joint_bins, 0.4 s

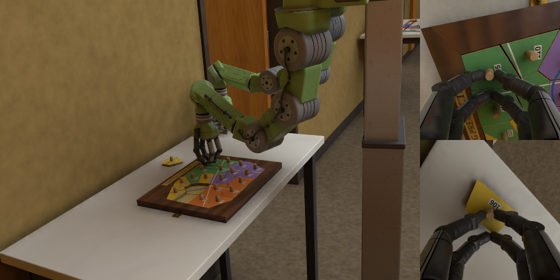R joints 27 19 46 34 138 122 -103, 554 -438 27, 0 0 -100, -82 -57 0, 7, tips 18 -12 147, 18 12 148, -18 5 146, -18 -6 146. L joints -31 12 26 77 116 152 126, 476 -39 36, 0 0 -100, -93 36 0, 11, tips 18 12 147, 18 -15 147, -18 -6 146, -18 9 146. Torso joints 704. Base. Camera -129 1424 657, 35 -88 -32, -93 -34 -10

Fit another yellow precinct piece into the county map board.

124 118 155 128 110 157 119 0 128 128 128 128 128 128 128 128 128 128 128 128 128 124 139 125 118 139 118 59 128 137 128 128 119 128 128 115 128 128 139 128 128 128 128 128
